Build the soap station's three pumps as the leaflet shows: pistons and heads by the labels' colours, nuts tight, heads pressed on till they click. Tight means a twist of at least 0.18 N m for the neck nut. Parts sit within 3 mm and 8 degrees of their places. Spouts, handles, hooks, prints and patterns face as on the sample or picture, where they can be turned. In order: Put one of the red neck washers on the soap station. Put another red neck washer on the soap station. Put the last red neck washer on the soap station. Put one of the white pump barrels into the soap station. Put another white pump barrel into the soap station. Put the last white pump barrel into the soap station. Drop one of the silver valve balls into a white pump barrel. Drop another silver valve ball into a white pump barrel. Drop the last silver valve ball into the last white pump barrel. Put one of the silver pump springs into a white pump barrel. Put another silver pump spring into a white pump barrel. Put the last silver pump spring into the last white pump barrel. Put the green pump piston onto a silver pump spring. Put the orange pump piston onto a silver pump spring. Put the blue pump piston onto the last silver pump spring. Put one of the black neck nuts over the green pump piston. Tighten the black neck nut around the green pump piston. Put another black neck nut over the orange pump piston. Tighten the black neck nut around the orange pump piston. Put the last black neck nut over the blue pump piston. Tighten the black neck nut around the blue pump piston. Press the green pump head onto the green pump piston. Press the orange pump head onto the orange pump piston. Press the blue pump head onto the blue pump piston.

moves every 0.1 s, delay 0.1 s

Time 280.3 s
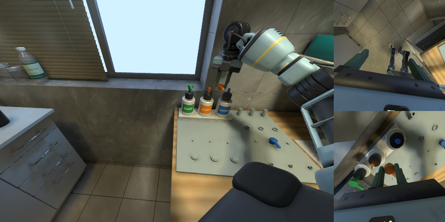C537 R560558383499600499583500444028e599535321 L415528243500600500584500555110e394485170 E467536

R483484519e470480510
R490489513
R495495507
R498498503
hold
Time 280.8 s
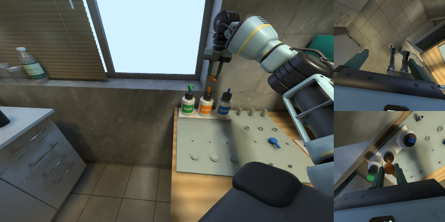C537 R553552391499600500583500444028e584527327 L415528243500600500584500555110e394485171 E467536

hold
R500500500
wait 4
R499508500
R498516499
R499521499
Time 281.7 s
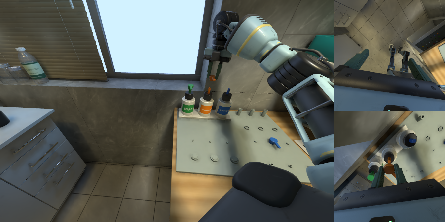C537 R552553391499600500583500444028e584528327 L415528243500600500584500555110e394485171 E467536

R500522500
R500518500
R499513500
R500510500
R500512500
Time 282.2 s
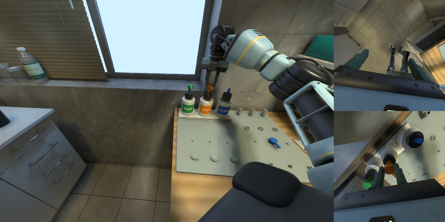C537 R552563390499600500583500444028e587532327 L415528243500600500584500555110e394485171 E467536

R500517500
R501518501
R501519501
R501519501
hold
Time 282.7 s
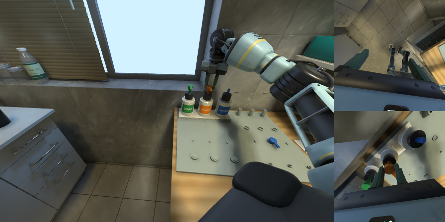C537 R552565391499600501583502444028e588534327 L415529244500600500584500555110e394485171 E467536

hold
hold
R501509502
R501502502
R501496501
